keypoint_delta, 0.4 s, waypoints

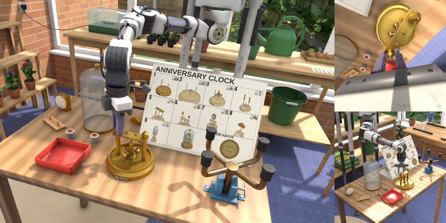R -117 434 632, -1 100 0, 50 0 -86, 25. Base. Camera 567, 4 50 87, 100 -9 0

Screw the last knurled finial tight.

R500500500479500468523500531
